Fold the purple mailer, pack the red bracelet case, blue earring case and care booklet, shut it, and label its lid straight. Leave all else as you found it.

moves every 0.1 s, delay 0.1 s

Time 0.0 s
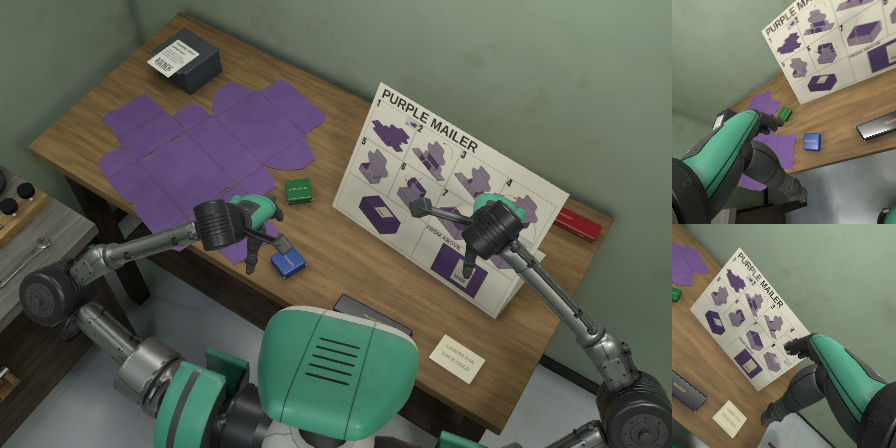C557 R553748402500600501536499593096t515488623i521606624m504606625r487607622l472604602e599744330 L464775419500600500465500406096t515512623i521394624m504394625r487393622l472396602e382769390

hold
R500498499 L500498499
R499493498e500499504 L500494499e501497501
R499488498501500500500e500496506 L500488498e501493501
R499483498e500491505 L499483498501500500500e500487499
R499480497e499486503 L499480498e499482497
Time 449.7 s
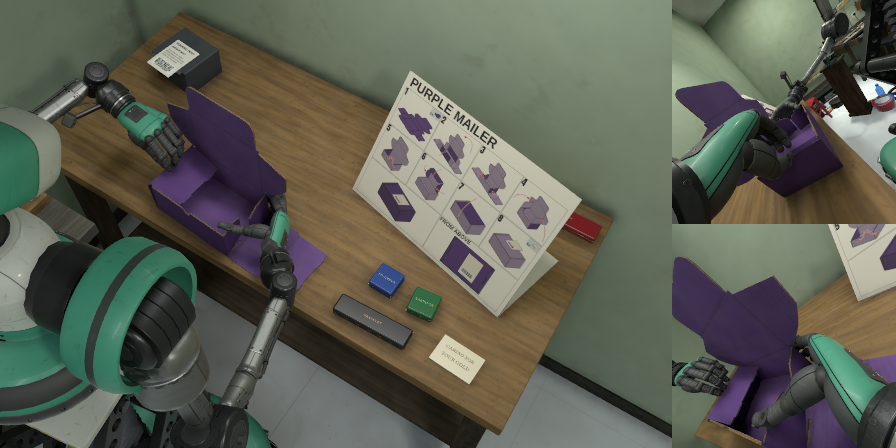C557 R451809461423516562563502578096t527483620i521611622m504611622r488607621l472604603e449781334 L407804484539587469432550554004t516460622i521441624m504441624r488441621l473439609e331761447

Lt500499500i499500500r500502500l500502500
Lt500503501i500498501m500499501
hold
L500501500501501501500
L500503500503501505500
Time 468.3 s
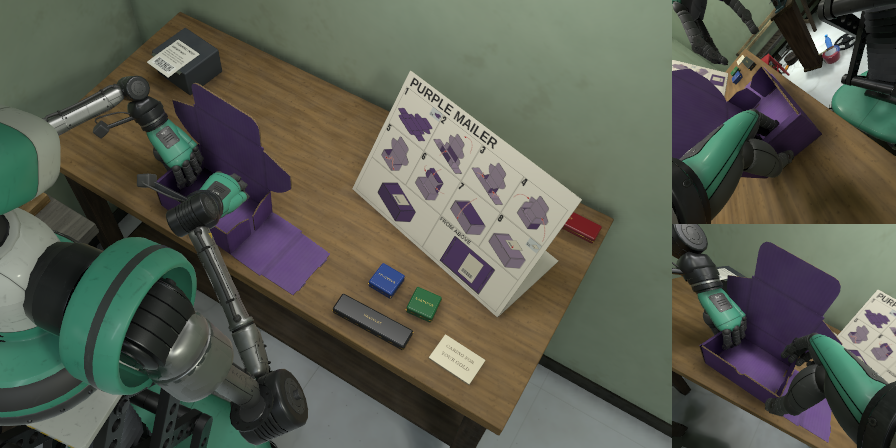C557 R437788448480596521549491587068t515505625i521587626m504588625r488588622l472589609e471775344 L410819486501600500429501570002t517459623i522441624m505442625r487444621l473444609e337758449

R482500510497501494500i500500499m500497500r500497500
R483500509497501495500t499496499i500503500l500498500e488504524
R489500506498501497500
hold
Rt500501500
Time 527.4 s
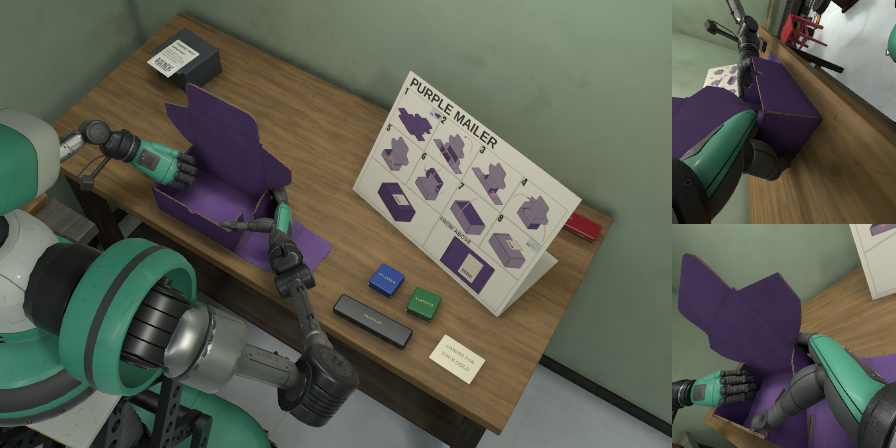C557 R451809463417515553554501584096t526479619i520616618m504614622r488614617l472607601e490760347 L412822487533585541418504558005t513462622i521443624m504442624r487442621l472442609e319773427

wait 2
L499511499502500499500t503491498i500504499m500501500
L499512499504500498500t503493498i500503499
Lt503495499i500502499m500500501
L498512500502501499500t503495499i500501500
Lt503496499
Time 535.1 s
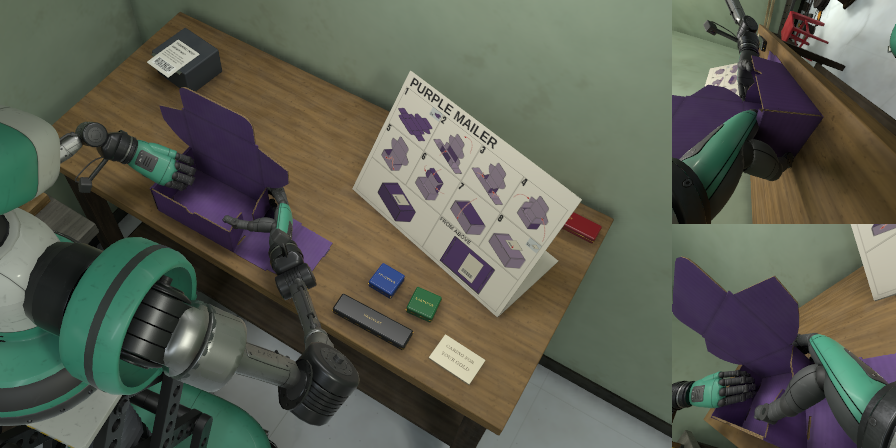C557 R451809463417515553554501584096t526491623i520610621m504608623r488615617l473602604e491760347 L411822487534584543418504557006t515463622i521442624m504440624r488442622l473442609e317773426

L499512500i500505499r500502499
Lm500501500
hold
Lr500501500
L499512500502501499500
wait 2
Rt490503501m500499501r500499500 L498511500t501496499i500502499
Rt490502501m500500501 L499510500t501500500i500501500r500500499
Rt490501501i501497502 L499509500t500501500i500499500m500499500r500499500l500499500
Rr500501500 L499508500t500502500i500498500m500498500r500498500l500498500
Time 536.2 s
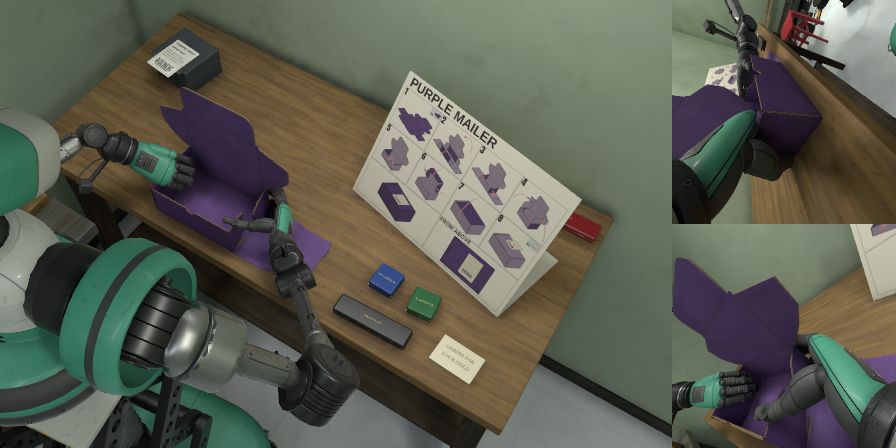C557 R451809463417515553554501584096t526490623i520610621m504608624r488614617l472602603e491760347 L411822487533584543418503557007t515464623i521442625m504441624r487442621l473442609e317773426

Rl500501499
Rm500499500 Ll500498500
Lm500499500r500499500l500499500
Rl499502499
hold
hold
Rt489503500
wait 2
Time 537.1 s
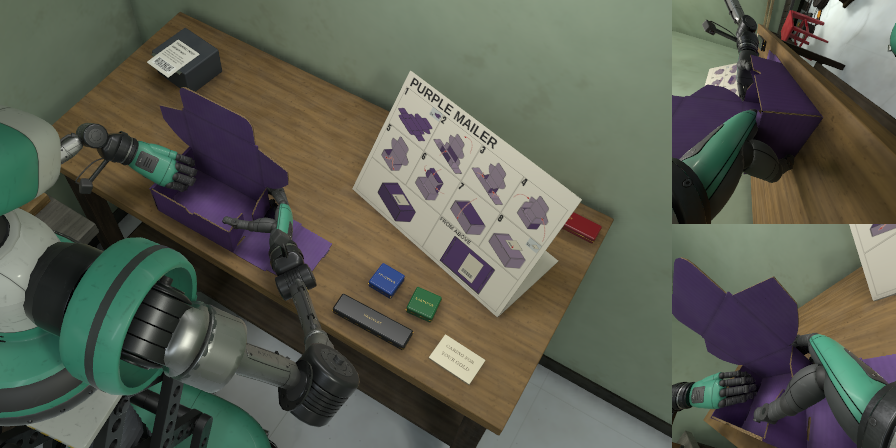C557 R451809463417515553554501584096t526489622i521611621m504607624r488615617l472602604e490760347 L411822487533584543418504557011t515465623i521440625m504439624r487440621l473439610e317773426

hold
L498504500
L498502500
Lt500499500
hold
hold
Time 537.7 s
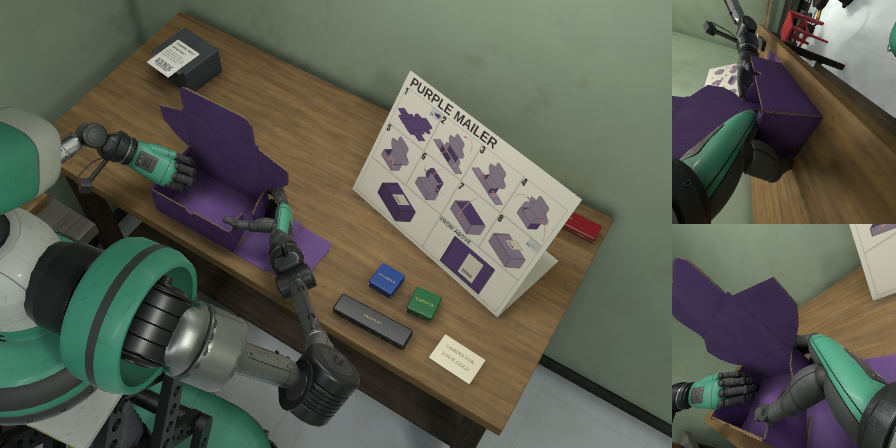C557 R451809463417515553554501584096t526489622i521611622m504607624r488615617l472602604e491760347 L411822487533584543418503557011t515465623i522440625m504439624r487440621l473439610e317773426

hold
Li500501500
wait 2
Lt500501501i499501500m500499501r500502500
Lt501493499i499505499m500501500r500504500l500502500
Lt502485495i499509497m500504499
hold
Lt502481492i500509496m500504498r501504499
hold
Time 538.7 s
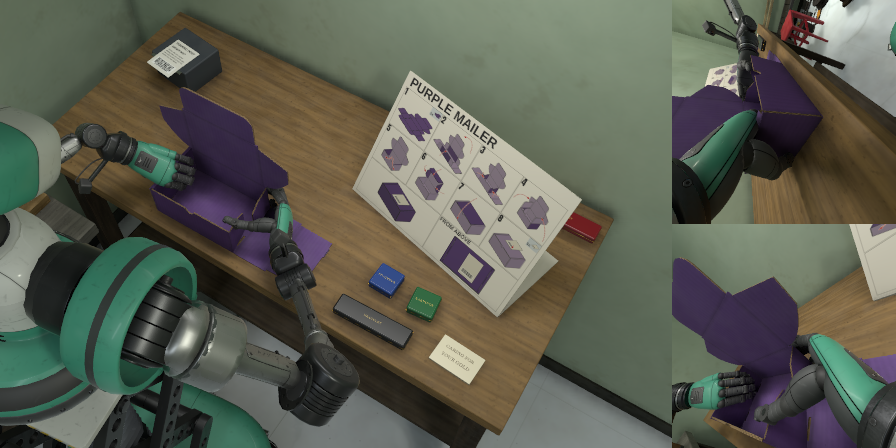C557 R451809463417515553554501584096t526489622i521611622m504607624r488615617l472602604e490760347 L411822487533584544418503557005t515462623i521443624m504441624r487442622l473441610e317773426

Lt503475489i499514495m500506498r501505498l500502500
Lt505465480i498520491m500509496r500506497
Lt505464479
Lt505462478i496521490m500509496l500503499
hold
Li493521490l501503499
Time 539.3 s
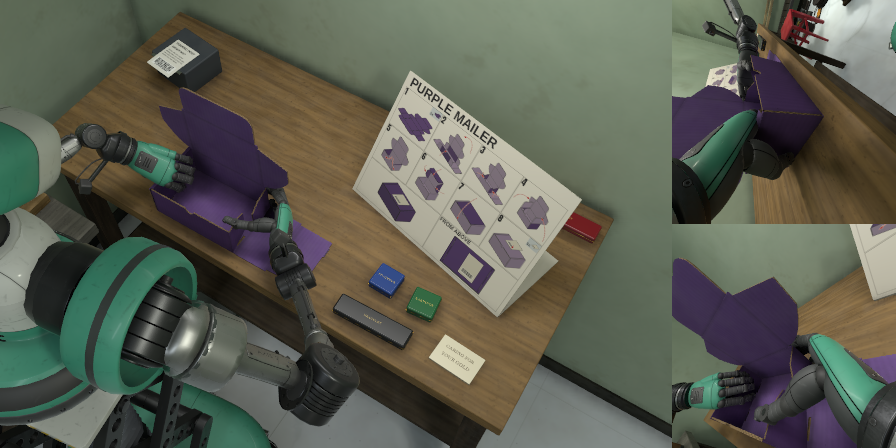C557 R451809463417515553554501584096t526489622i521611622m504607624r488615617l472602604e491760347 L411822487534583544418503557003t516462623i523444625m504443624r487443621l472443609e317773425

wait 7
Ll503502499
hold
hold
L500506500
L500509500502500498500i496522489l501501499
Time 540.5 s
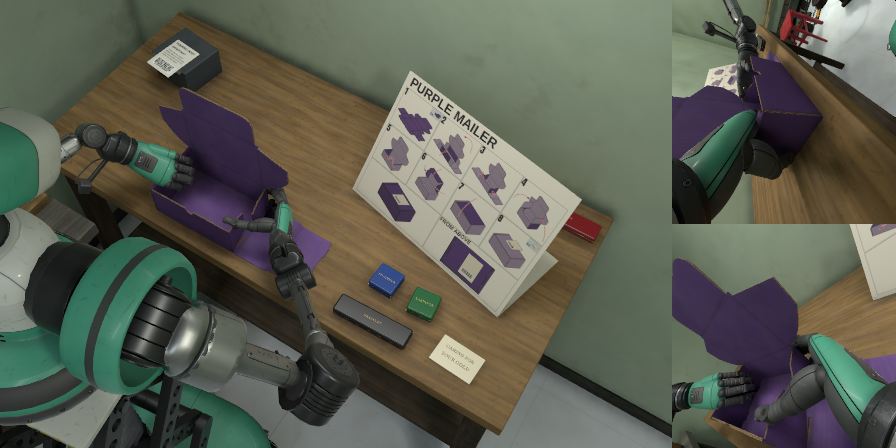C557 R451809463417515553554501584096t526489622i521611622m504607624r488615617l472602604e491760347 L411822487533583544418503557003t515462623i523444625m503443624r487443621l474443609e317773426

L499512500
L499514500502501498500t506462477i496521490m501509496r501505498l499501500
hold
hold
L499515500
Ll501503499
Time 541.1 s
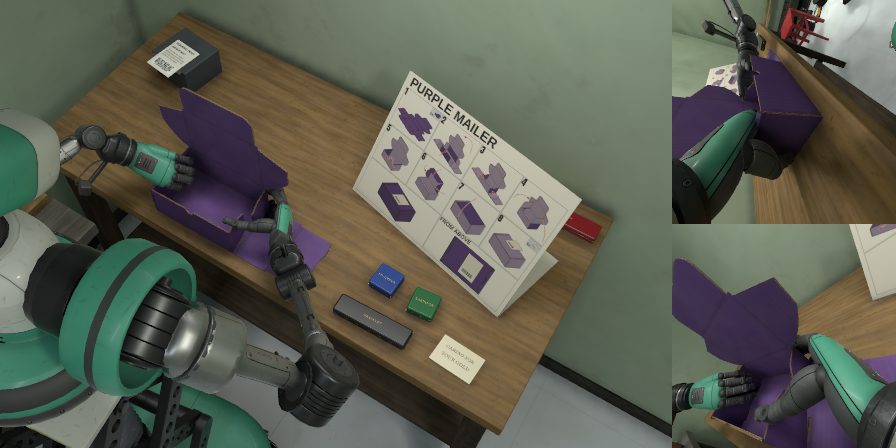C557 R451809463417515553554501584096t526489622i521611622m504607624r488615617l472602604e490760347 L411822487534583545417503556003t515462623i524444625m503443624r487443621l472443609e317773425

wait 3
L499514500t502479491i497511496m501505498r500502499l500501500
Lt500499500i500501500m500501500r500501500l500500501
Lt500501500i500499500m500499500r500499500l500499500
L499513501t500499500i501500500
Lt500499500i500499500m500499500r500499500l500499499
L498512501t501500499i500499500m500498500r500498500l500498500
Lt501505499i500494499m500494500r500494500l500492500
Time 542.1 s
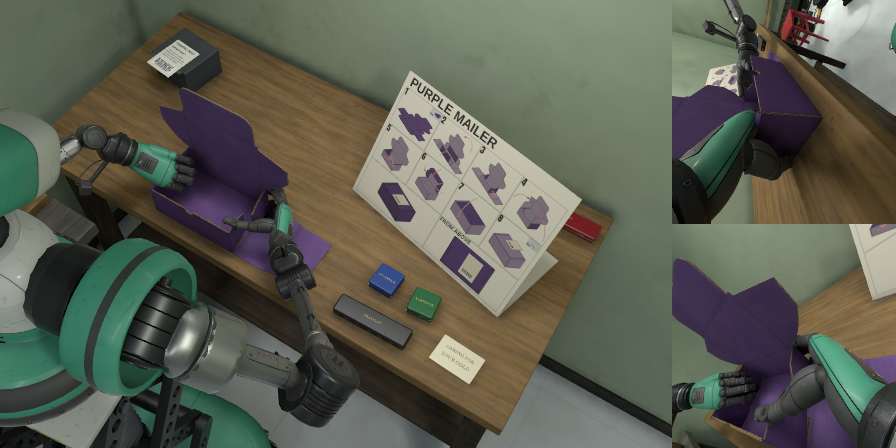C557 R451809463417515553554501584096t526489622i521611622m504607624r488615617l472602604e490760347 L411822487534583544418504557008t515465624i524442625m503442624r487442621l473442609e317773425

Lt501506500i499493500m500494501r500494500l500492500
Li498494500
L498511501t499502501i498498501r500498500l500497500
L498509501502501499500
L498507501i499500500m501499500r500499500
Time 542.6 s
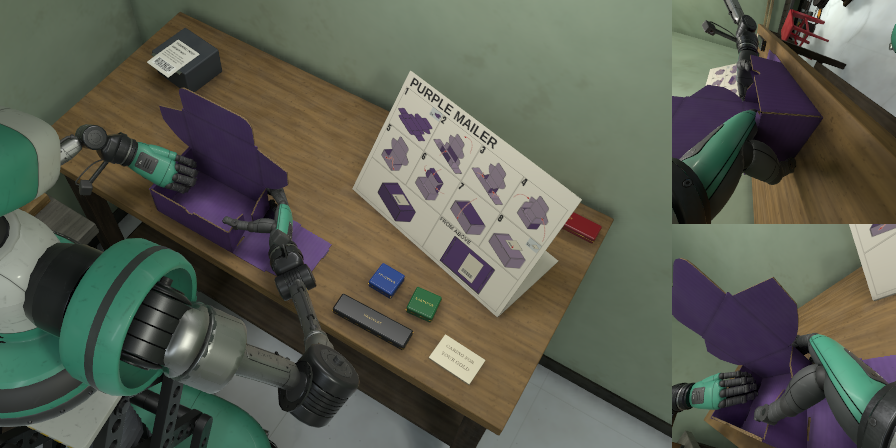C557 R451809463417515553554501584096t526489622i521611622m504607624r488615617l472602604e490760347 L411822487534583544418504557021t515471624i522435625m503436625r487436621l473433609e317773425

L499504502502501499500
L499502501t500501500i499499500r500499500l500499500
L499500501501500499500
L499497501t500502500i500499500m500499500r500498500l500499500
L500496501500501499500i500499500
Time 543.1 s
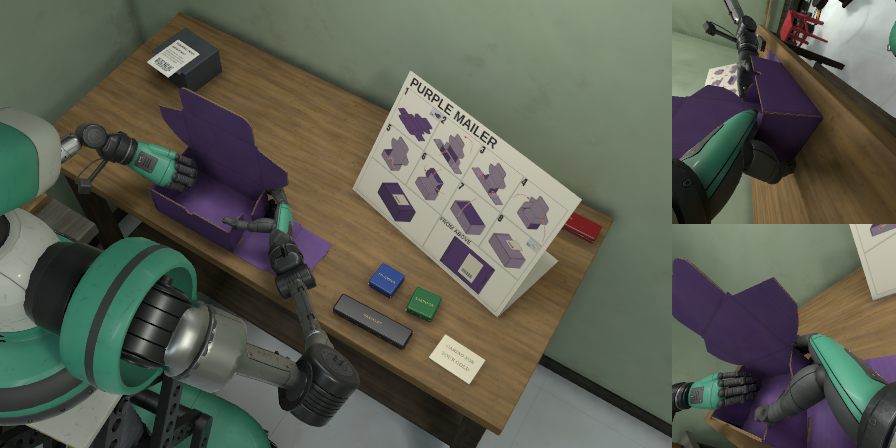C557 R451809463417515553554501584096t526489622i521610622m504607624r488615617l472602604e490760347 L411821487533584543418503557022t515472624i521434626m504435625r487434621l473432609e317773426

L501495501
L501496501500500500500
hold
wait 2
Li500501499
hold
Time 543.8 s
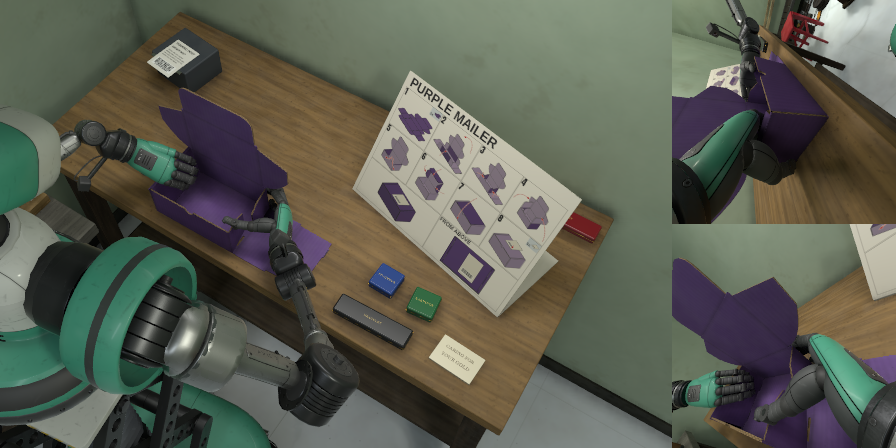C557 R451809463417515553554501584096t526489622i521610622m504607624r488615617l472602604e490760347 L411820487534584543418503557024t515473624i521433625m504434625r487433621l473432609e316773426

Li500502499
Li500502500
Lt500503500i500499500m500497500r500498500l500497500
hold
L499500500501500499500t500503500i500497500m500496500r500497500l499496500
Lt501503500i500495500m500496500r500496500l499496500
L499500501502500499500t501503500i500495500
L500500501t500505500i500494500m500496500r500496500l500496500
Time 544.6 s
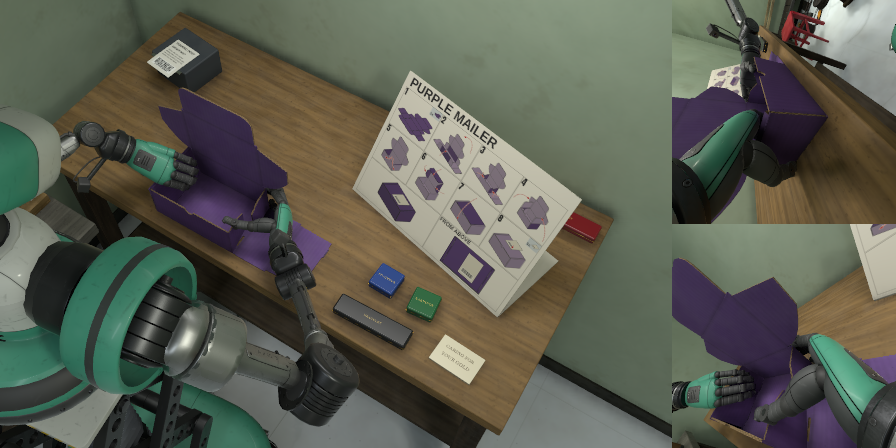C557 R451809463417515553554501584096t526489622i521610622m504607624r488615617l472602604e490760347 L411820487534583544418504557032t515477624i521429625m504429625r487429621l472427609e316773426

L500500500502500499500
Lt500505500i500494500m500495500r500495500l500495500
L499500501501500499500l500497500
L499500501501500499500t500505500i500493500m500495500r500495500l500495500
L500500500502500499500i500497500
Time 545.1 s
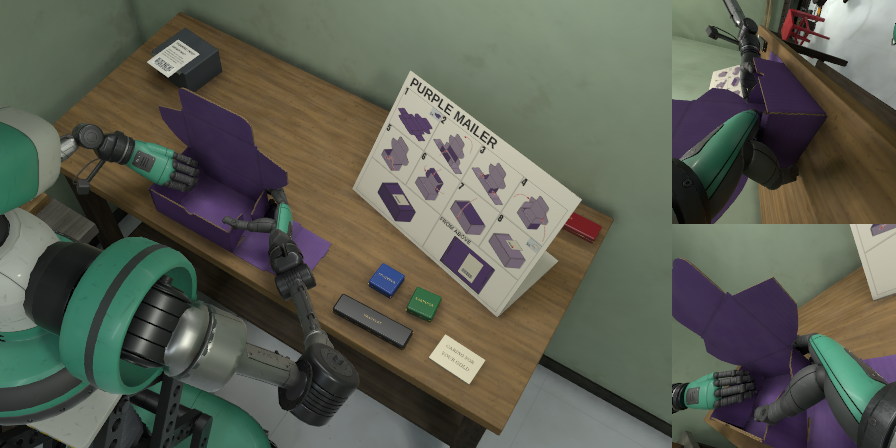C557 R451809463417515553554501584096t526489622i521610622m504607624r488615617l472602604e490760347 L411819487536581547418503557046t515483624i521420625m504423625r487423621l472421609e315773425

Li500500501
L500501500i500503500
L500503501i500503500
L500505501
L500505500501500499500i500502500
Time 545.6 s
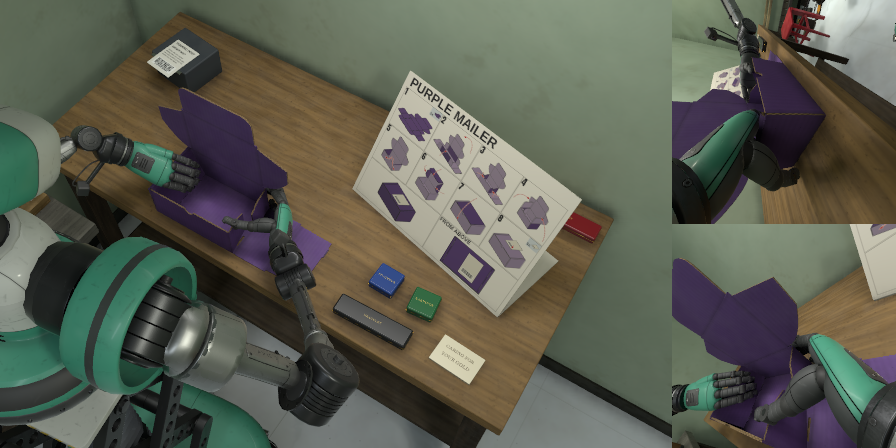C557 R451809463417515553554501584096t526489622i521610622m504607624r488615617l472602604e490760347 L410820487537580548418503557052t515486624i521419625m504420625r487420621l472417609e315773424

L500505500
hold
Li500501500
L499504501501500500500
hold
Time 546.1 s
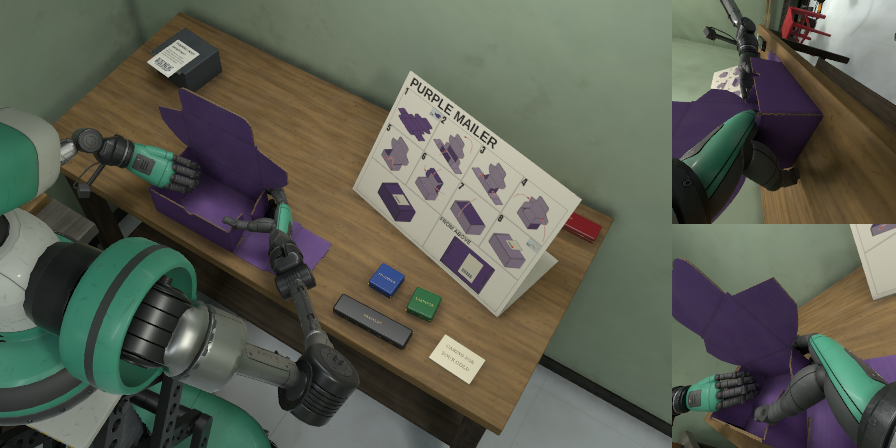C557 R451809463417515553554501584096t526489622i521610622m504607624r488615617l472602604e490760347 L411821487537579548418504557051t515486624i521420625m504420625r487420621l472417609e315773424

hold
hold
L499507501
L499509501
L499511500
